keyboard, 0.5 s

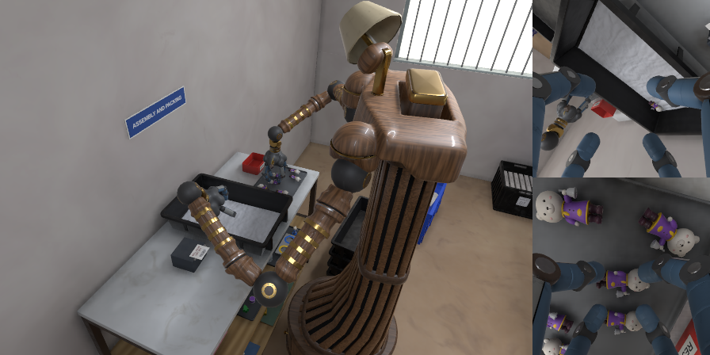R 51 1211 1712, 0 100 0, -56 0 83, 56, tips 0 -38 179, 38 0 179, 0 38 179, -38 0 179. L -189 971 1142, 25 76 60, -38 65 -67, 81, tips 0 51 179, 51 0 179, 0 -50 179, -51 0 179. Base. Camera 2067, 0 58 82, 100 0 0

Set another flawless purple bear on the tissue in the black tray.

R> f27 x1
